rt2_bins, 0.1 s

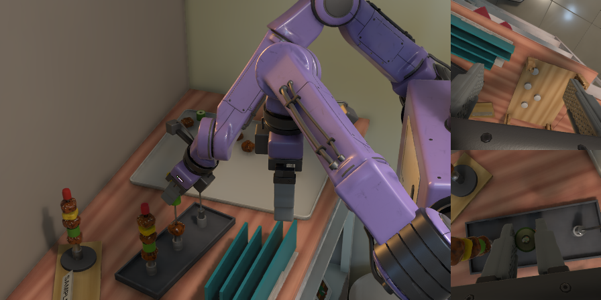R 583 -135 158, 49 -25 -84, -45 -89 0, 24. L 340 165 403, 0 0 -100, 0 100 0, 94. Base. Camera 313 1070 1089, 11 -82 -56, -99 -11 -3

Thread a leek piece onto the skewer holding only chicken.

0 128 128 119 128 128 128 197 128 128 128 128 128 128 0 128 128 128
